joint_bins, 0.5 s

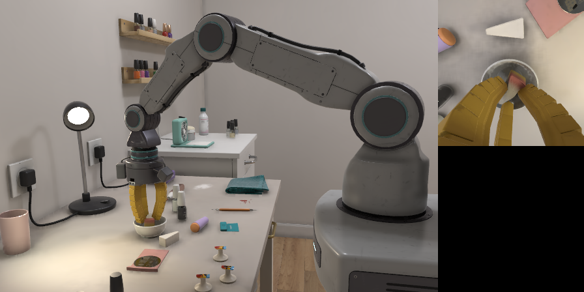R joints 16 60 75 45 4, 561 -140 40, 0 0 -100, 33 94 0, 18. Torso joints 462. Camera 190 686 370, 22 -96 -17, -97 -22 -2

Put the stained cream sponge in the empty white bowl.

128 126 128 130 128 79 128
